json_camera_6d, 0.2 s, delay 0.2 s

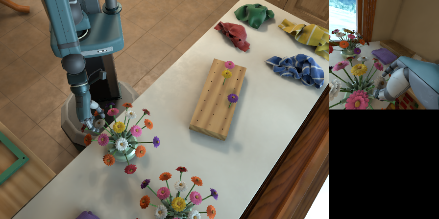R -240 49 1085, 38 54 75, -25 84 -47, 29, tips 15 15 124, 15 75 126, 7 44 66. Base. Camera 1177, 3 -50 -87
{"arm": {"position": [-0.240, 0.049, 1.085], "rotation": [0.891, 0.007, -0.454, -0.248, 0.845, -0.474], "gripper": 0.029, "thumb": [0.015, 0.015, 0.124], "index": [0.015, 0.075, 0.126], "middle": [0.007, 0.044, 0.066]}, "base": [0.000, 0.000, 0.000]}

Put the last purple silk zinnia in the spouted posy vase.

{"arm": {"position": [-0.234, 0.024, 1.061], "rotation": [0.889, -0.012, -0.458, -0.238, 0.842, -0.485], "gripper": 0.040, "thumb": [0.015, 0.009, 0.124], "index": [0.015, 0.085, 0.126], "middle": [0.007, 0.044, 0.074]}, "base": [0.000, 0.000, 0.000]}
